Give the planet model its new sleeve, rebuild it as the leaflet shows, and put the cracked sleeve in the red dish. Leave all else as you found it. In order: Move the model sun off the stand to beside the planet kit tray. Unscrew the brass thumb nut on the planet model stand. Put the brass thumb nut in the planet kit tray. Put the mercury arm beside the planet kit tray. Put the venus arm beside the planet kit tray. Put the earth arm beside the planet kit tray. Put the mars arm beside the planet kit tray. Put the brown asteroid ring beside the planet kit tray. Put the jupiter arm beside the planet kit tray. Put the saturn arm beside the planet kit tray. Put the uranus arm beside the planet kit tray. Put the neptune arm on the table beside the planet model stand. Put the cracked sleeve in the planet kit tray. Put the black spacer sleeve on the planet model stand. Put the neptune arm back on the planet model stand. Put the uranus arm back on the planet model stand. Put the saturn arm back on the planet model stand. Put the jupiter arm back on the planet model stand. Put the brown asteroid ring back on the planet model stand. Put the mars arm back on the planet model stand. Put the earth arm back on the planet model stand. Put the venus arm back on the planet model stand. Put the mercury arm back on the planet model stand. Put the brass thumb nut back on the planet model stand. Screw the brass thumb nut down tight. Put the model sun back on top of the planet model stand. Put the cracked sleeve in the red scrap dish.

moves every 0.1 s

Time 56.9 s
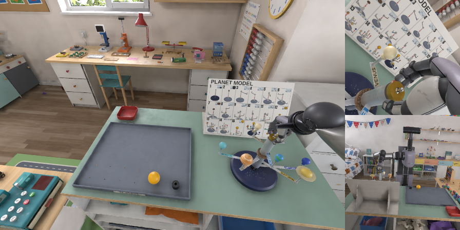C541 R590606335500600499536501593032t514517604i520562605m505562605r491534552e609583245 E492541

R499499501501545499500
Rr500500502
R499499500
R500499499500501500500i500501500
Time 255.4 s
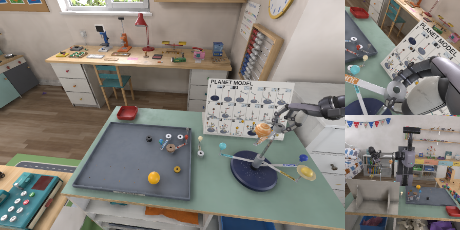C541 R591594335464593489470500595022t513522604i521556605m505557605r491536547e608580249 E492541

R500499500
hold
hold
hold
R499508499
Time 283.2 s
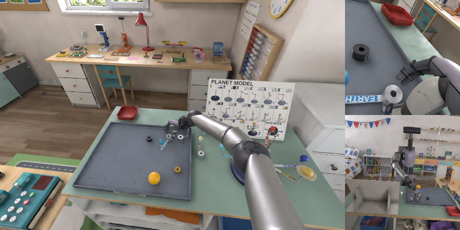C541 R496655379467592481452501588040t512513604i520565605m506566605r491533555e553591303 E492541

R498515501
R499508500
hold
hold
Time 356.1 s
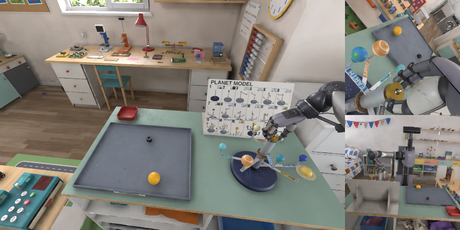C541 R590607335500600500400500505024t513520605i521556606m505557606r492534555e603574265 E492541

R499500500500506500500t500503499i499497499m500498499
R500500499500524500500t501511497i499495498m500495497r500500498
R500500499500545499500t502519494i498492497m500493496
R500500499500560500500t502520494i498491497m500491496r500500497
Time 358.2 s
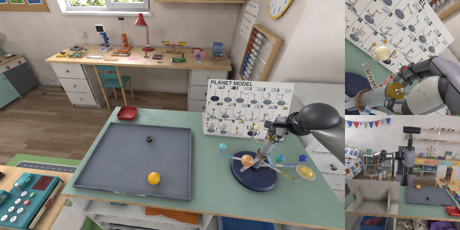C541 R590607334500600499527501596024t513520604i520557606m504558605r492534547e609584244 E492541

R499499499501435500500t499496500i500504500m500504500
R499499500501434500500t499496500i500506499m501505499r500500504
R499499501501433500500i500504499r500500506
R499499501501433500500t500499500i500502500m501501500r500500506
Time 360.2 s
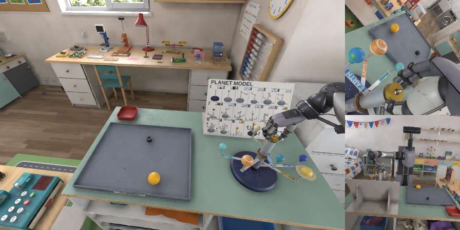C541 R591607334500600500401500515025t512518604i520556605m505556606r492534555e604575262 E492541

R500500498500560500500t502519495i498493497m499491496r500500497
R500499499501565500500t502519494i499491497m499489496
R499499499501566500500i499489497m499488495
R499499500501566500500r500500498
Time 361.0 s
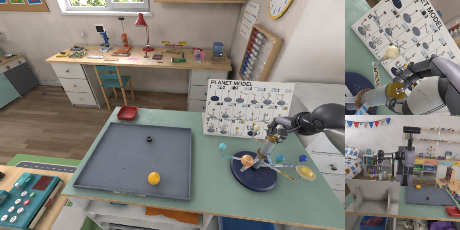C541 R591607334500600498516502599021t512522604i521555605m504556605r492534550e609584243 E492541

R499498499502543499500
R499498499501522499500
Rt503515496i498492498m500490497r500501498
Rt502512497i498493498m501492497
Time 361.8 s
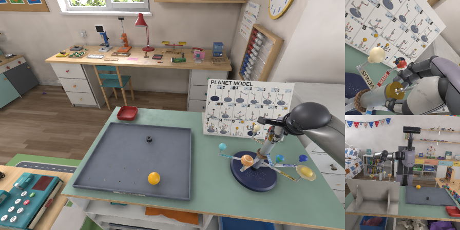C541 R591607334500600500551500586023t512521604i521556605m505556605r492535547e609582247 E492541

R499499499500475500500t500498500i500502500m499502500
R499499499500454500500t500497500i500503500m500503500
R499499499500440500500t500496500i500504500m500504500
R499499500500435500500i500505500m501505500r500499503
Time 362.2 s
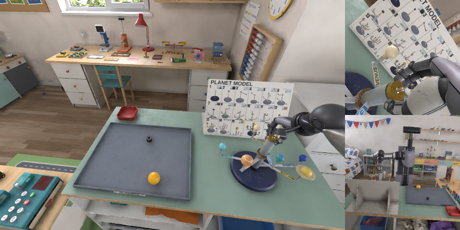C541 R590607334500600499498501600030t512518604i521560605m504560606r492535548e609584243 E492541

R499499500501434500500i499503500m501503500r500499505
R499499501501433500500
R499499500501433501500r500500504
R499498501501433501500r500500503
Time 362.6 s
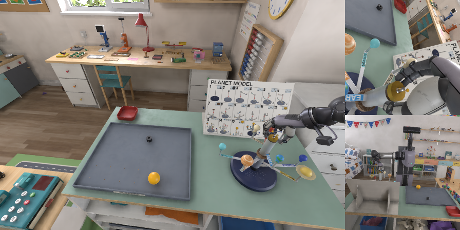C541 R591607334500600499425501566034t512516604i520562605m505562606r492534554e609582248 E492541

R498498500501433501500
R498498500501436500500
R498499500501456500500
R498499500500478500500
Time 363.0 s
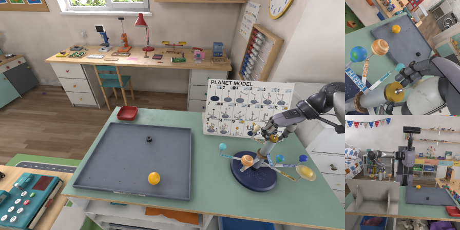C541 R591607334500600500400500504034t512516604i520562605m505562606r492534555e603573263 E492541

hold
hold
hold
R499499500500501500500t501504500i500496500m500495499
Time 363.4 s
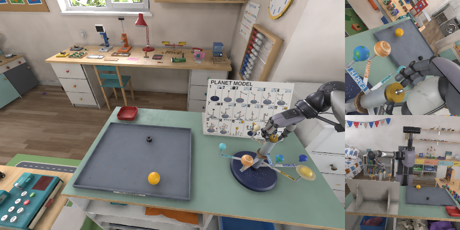C541 R590607334500600500400500502034t512516604i520562605m505562606r492534555e602573265 E492541

R499499500500502500500i500495500m500494500
R499499500500503500500t500504500i500495500
R499499499500503499500t500504500i500495500m500495500
R499499499500503499500t500499500i500495500m500494500
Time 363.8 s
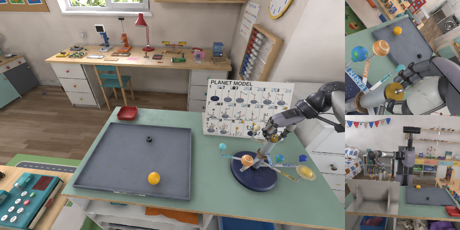C541 R590607335500600500400500505025t512520604i520557605m505557606r492534555e603573265 E492541

R499499499500506500500i500495500m500499499
R500500499500525500500t501504499i500498499m500497498
R501500499500545500500t501514497i499496498m500495497r500500498
R500499499501560500500t502521495i499493498m500491497
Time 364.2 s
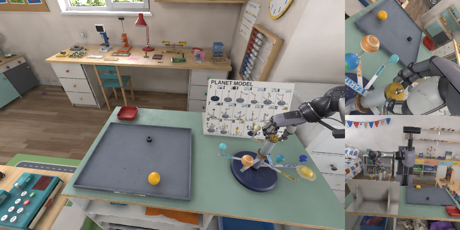C541 R591607334501600499408501539022t512521604i520556605m505556605r492534555e606576258 E492541

R499499499501565500500t502519495i498491498r500500497
R499499499501566500500i498490497m499489496e509522461
R499499500501566500500r500500498
R499499500501566500500t503517495r500500498
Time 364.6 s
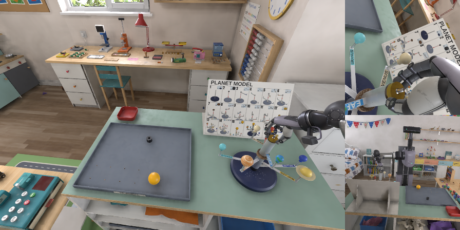C541 R591608334501600499466501594021t512522604i520556605m505556605r492534552e609584244 E492541

R499499500501566500500r500500498
R499499499501566500500
R499498499501562500500r500500498
R499498499502543499500
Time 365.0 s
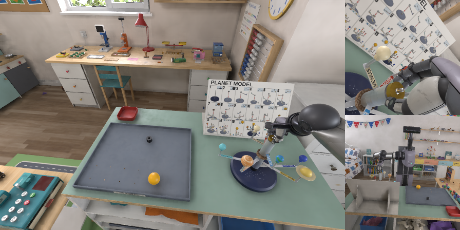C541 R590608334499600499542501591021t513522604i520556605m504556605r492534550e609583244 E492541

R499498499501522499500
Rr500501498
hold
Rt501514496i499491498m501492497
Rt500509498i499494499m501495499
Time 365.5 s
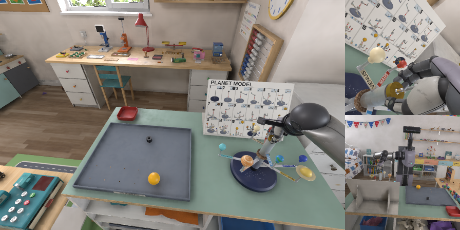C541 R591608334500600500552500586021t513522604i520556605m505556605r492535548e609582247 E492541

R499499499500499500500t500503500i500498500m500498500
R499499499500494500500t500499500i500501500m499500500r500500501
R499499499500475500500t500498500i500502500m499502500
R499499499500454500500t500497499i500503499m500503499
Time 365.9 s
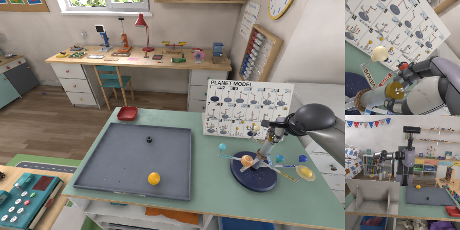C541 R591608334500600499536501593025t513520604i520558606m504558606r492535548e609583246 E492541

R499499499500440500500t500496499i500504499m500504499
R499499500500435500500t500497500
R499499500501434500500
R499499501501433500500m500501500r500499501
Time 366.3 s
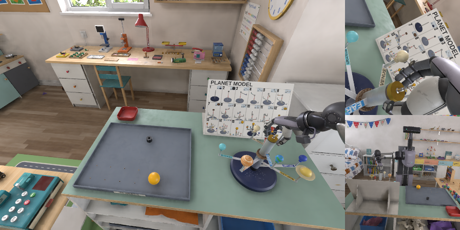C541 R591608334500600499458501591032t513517604i520562605m504561605r492535548e609585243 E492541

R499499501501433501500r500499503
R499498501501433501500m501501500r500499505
R498499500501433500500r500499505e487479548
R498498500501437500500t499500500r500500504
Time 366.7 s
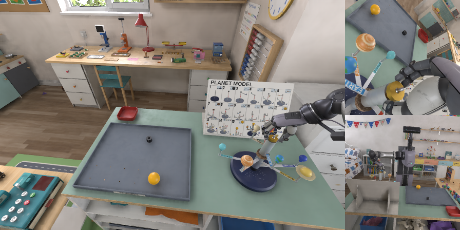C541 R591607334501600500405501530033t513516604i520562605m505562605r492534553e606577256 E492541

R497499500500456501500
R498499500500478501500
R499499499r500500501
hold
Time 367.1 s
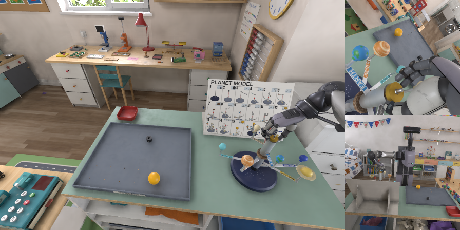C541 R590607334499600500400499502033t512516604i520562605m505562605r492534555e603574265 E492541

R499499499500500499500
hold
Rt500504500i500497500m500496500
R499499499500501500500t500505500
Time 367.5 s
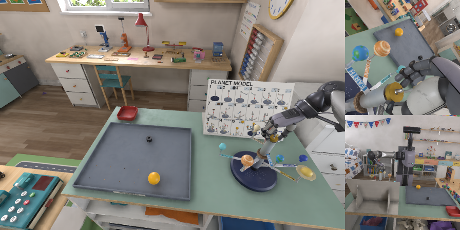C541 R590607334500600500400500502030t512518604i520561605m505561605r492534555e603574265 E492541

R499499499500502500500i500497500m500496500
R499499499500503500500t500501500i500497500m500496500
R499500500500503500500t500499500i500497500m500496500
R499500500500503500500i500497500m500496500
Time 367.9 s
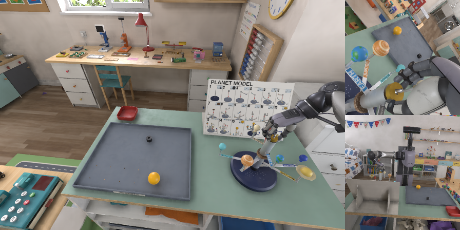C541 R590607335500600500400500505025t512519604i520557605m505557605r492534555e603574265 E492541

R499499499500506500500i500497501m500501500
R500499499500524499500i499497501
R500500499500545499500t501505499i499500500m500498499
R500500499500560500500t501512497i499496498m500493498r500500498
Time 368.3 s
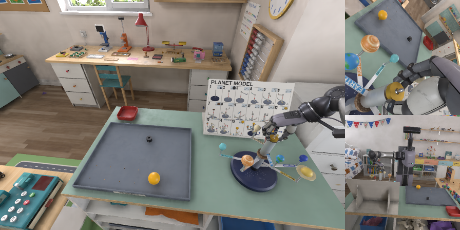C541 R591607334501600499408501540025t512520604i520557606m505557605r492534555e606576258 E492541

R499499499501565500500t502519495i499493497m500490497
R499498500501566500500t502518495i499491497m499489496r500500497
R499498500501566500500m499488496
R499498500502565500500r500500498
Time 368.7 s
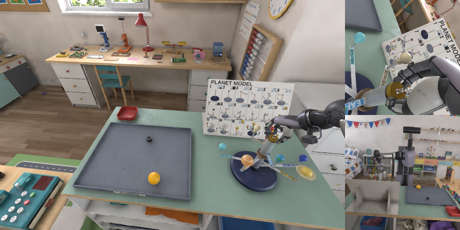C541 R591607334501600498466502594021t512522604i520556605m505556605r492534553e609583245 E492541

R499498500502565500500r500500498
R499498499501566500500r500500498
R499498500501562500500
R499498500502544500500r500500498
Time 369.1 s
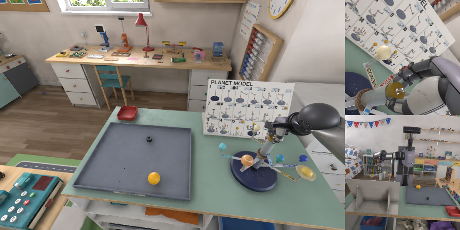C541 R590607334500600499542501591021t512522604i520556605m505556605r492534551e609583245 E492541

hold
R500498499t502514496i498493498m500491496r500500498
Rt502511497i499495499m500492497r500501498
Rt501512497i499494499
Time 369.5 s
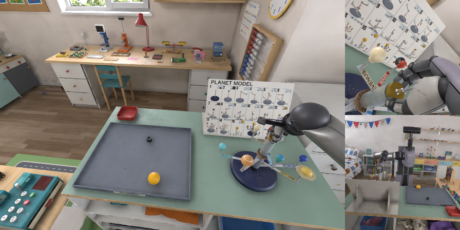C541 R591607334500600500551500586022t513522604i520556605m505556605r492534548e609582247 E492541

Rt501510498i499495499m500493498
Rt500504499i499498499m500498499r500500501
R499498499500495500500t500499500i500501500m500501500r500499501
R499499499499475500500t500498500i500502500m500502500
R499499499499454500500t500497500i500503500m500503500
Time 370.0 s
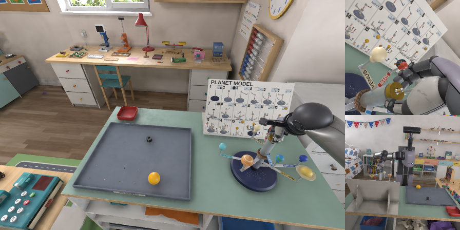C541 R591607334500600500543500590025t513520604i520558605m505558606r492534549e609583246 E492541

R499499499500440500500t500496500i500504500m500504500
R499499500501435501500t500497500
R499499500501433501500
R499499501501433500500m500501500r500500503
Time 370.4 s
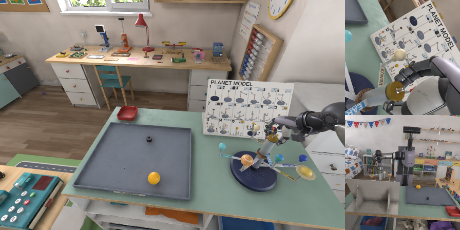C541 R591607334500600499468501595032t513517604i520561605m505561606r492534549e609584244 E492541

R499499501501433500500r500500505
R499499501501433500500
R498499500500433500500i500501500r500500504
R498498500501437501500
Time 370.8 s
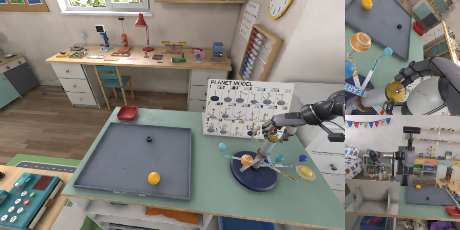C541 R591607334501600499408501540032t513517604i520562605m505562606r492534554e606577256 E492541

R498498500501456501500
hold
hold
R499499498500499499500
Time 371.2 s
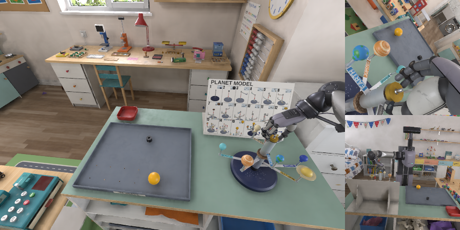C541 R591607334499600500400499502033t513517604i520562605m505562606r492534555e603573265 E492541

R499499499
Rt500504500i500496500m501495499
R499499500500501500500i500495500
R499499500500502500500t500504500i500495500m500495500
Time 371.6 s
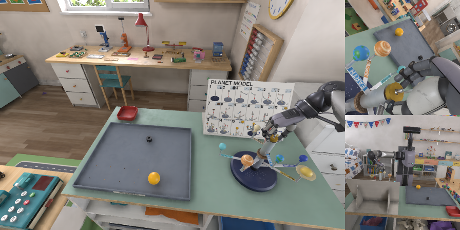C541 R590607334500600500400500502028t513519604i520560605m505559605r492534555e603573265 E492541

R499499499500503500500t500504500i500495500m500495500
R499499499500503500500t500499500i500495500
R499500499500503500500t500498500i500495500m500501500
R499500499500506500500t500504499i499498499m500498499
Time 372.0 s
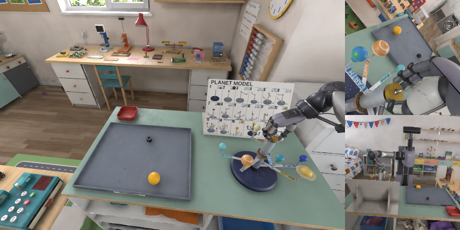C541 R590607334500600500400500506025t512518604i521555606m505556606r492534555e603573264 E492541

R500500499500523499500t501513497i499496498m500494497r500500499
R500500500500542499500t501516497i499494498m500492498r500500497
R500499499500555500500t502513497i499493498m500493498
R499499499501559501500t502514497i498492498m499492497
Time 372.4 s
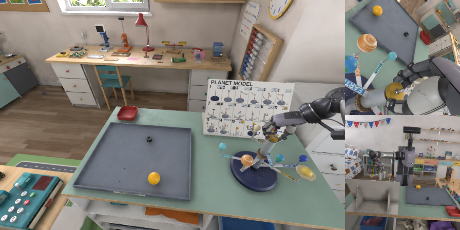C541 R591607335501600499411501546022t511522604i521556605m506557605r492534553e607578255 E492541

R499499500501560501500t503515496i498491497m499490496r500500498
R499499500501561500500t504517495i498490497m499489496r500500498e506516470
R500499500501561500500r500500498
R500499499501561500500r500500498
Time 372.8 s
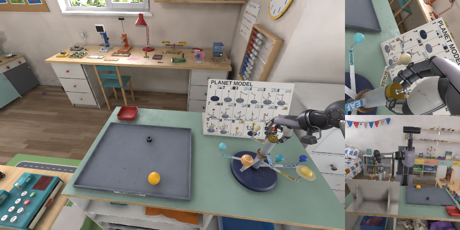C541 R590607335501600499466501594021t511522604i520555605m505556605r492534550e609584243 E492541

R500499499501561500500r500500498
R500499499501558500500
R500498500501540500500
R500498499501520500500t506517495r500501499
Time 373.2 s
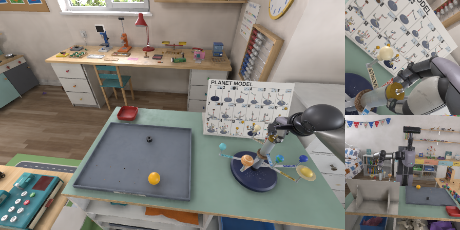C541 R591607334500600500533500595021t510522604i521555605m505556605r492534549e610583244 E492541

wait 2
R499499499
Rt507521493i498488496m500488495r499501499
Rt508525491i497486495m500487494
R498499499499496500500m500486494
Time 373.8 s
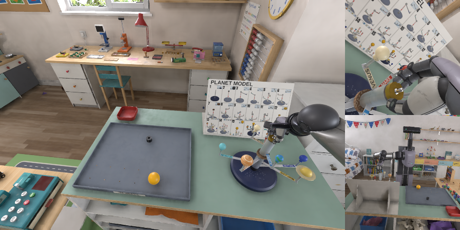C541 R591607335500600501537499593021t510522604i521555605m505556605r491535547e609583244 E492541

R498499499499480500500t508525491
R498499499499462500500r500501500
R498499499500450500500
R498499499500445500500
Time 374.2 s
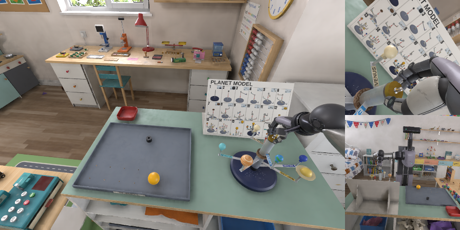C541 R591607335500600499501501600021t516522604i519557605m505554605r491536547e609584242 E492541

R497498499501444500500
R496498499501447501500t497524491i498483495m500489495
R496498498501463501500
Rt494524491
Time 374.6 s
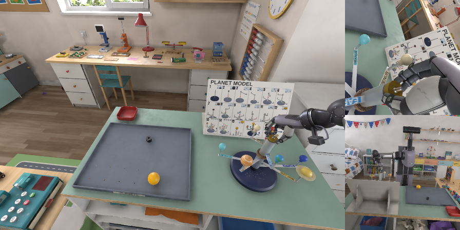C541 R591607335500600500443500582020t519522604i519556605m505553604r491537547e608583246 E492541

hold
R497498498500498500500
hold
Rt496525491i499485495
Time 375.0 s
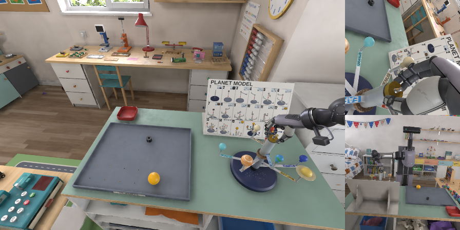C541 R591607335500600500439500579020t516522604i519556605m505554605r491537547e609582246 E492541

Rt497519493i499488496m500492496
Rt499507498i500496499m500497499
Rt502499500i499501500m500501500
Rt502498500i499503500m500502500
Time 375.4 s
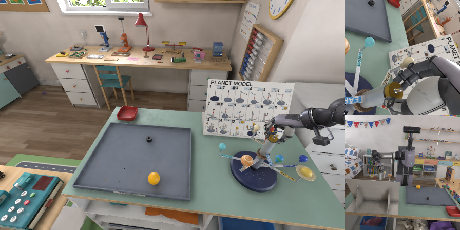C541 R591607335500600500439500579022t515521604i520557606m505555605r491537547e609582246 E492541

Rt501497500i499504500m500503500
Rt501496500i499504500m500503500
Rt499493500i500507500m500509500r500499503
Rt498494500m500509500r501498505
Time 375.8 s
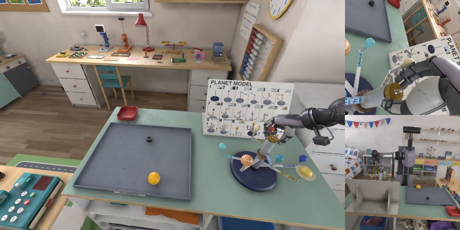C541 R591607335500600500439500579032t516517604i519562606m505560605r491536547e609582247 E492541

Rt497496500i501504500m500506500r501498505
Rt497499500r500498505
R499500499r500499504
R499504499
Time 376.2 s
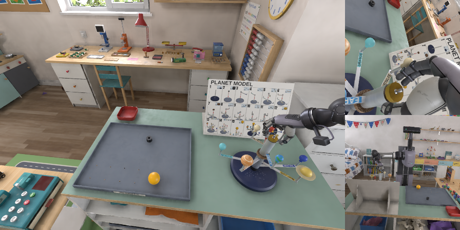C541 R591607335500600500439500579040t513513604i520566606m505566605r492534554e609582247 E492541

R499508499
R499511500
R499510500
R499507500
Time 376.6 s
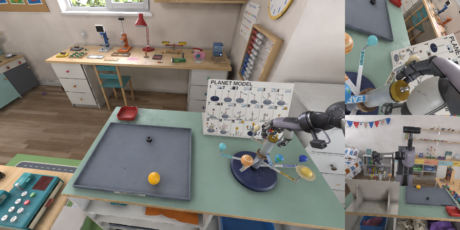C541 R591610335500600500439500579040t513513604i520566606m505566605r492534555e609583246 E492541

hold
hold
hold
Rt500504500i500495500m500496500
Rt500505500m500495500
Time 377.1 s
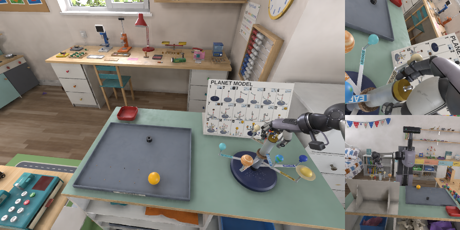C541 R591611334500600500439500579037t513514604i520564606m505564605r492534555e609583246 E492541

Ri500494500m500495500
Rt500504500i500494500m500495500
Rt500504500i500494500m500495500
Ri500494500m500495500
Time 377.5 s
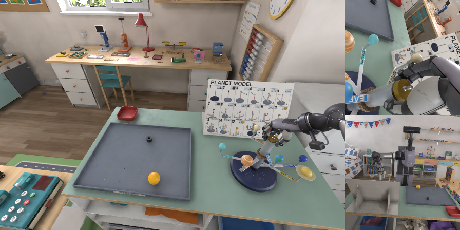C541 R591611334500600500439500579026t513519604i520557606m505559605r492534555e609583246 E492541

Rt500504500i500499500m501500500
Rt500502499i500497499m500498499
Rt501510498i499493498m500495498r500500499
Rt501516496i499489497m499491497r500500497
Rt501519495i498488497m500490497
R499499499500503500500m500490497
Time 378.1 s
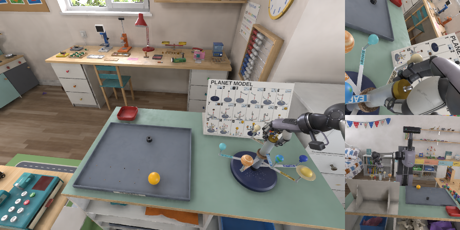C541 R591611334500600500439500579022t513521604i520556606m505557605r492534553e609583245 E492541

R499499500500507500500i498488497r500500498
R499499500500511500500t502519494r500500498
R499499500500513500500r500500498
R499499499500512500500
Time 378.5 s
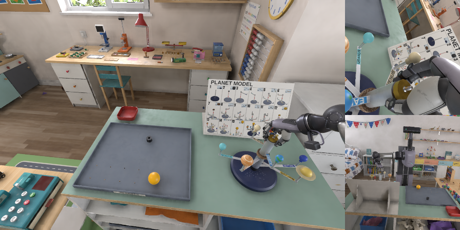C541 R591611335500600500448500585022t512521604i520555606m505557605r492534551e609584244 E492541

R499499500500510500500r500500498
R500499500500507500500
hold
Rt506519494m499490496r500501498
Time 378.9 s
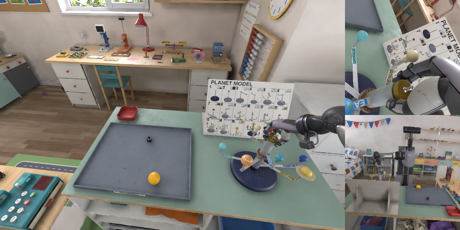C541 R591611335500600500456500590022t510521604i520555606m506557605r492534549e609585243 E492541

hold
hold
hold
R499499500500505499500t506519494r500501500
